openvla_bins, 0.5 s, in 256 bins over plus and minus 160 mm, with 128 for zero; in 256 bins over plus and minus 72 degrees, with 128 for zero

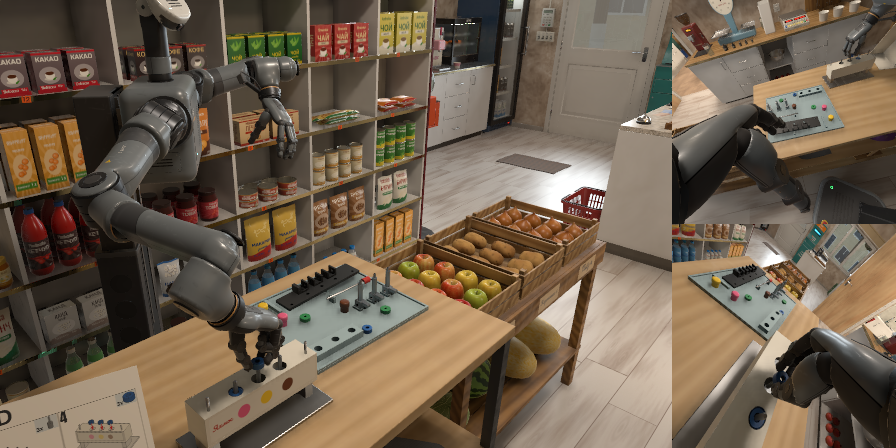R -144 242 961, 0 92 39, 71 -28 65, 17, tips 17 30 124, 25 64 124, 6 64 125, -14 43 56. L -193 -217 1503, -34 92 20, -80 -40 44, 96, tips 17 13 122, 29 -106 123, 6 -107 125, -18 -107 121. Base. Camera 1616, 0 -92 -40

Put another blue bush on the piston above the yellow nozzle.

128 137 132 128 128 128 5 128 128 128 128 128 128 128 128 128 128 128 128 128 128 128 128 128 128 255 128 128 128 128 128 128 128 128 128 128 128 128 128 128 128
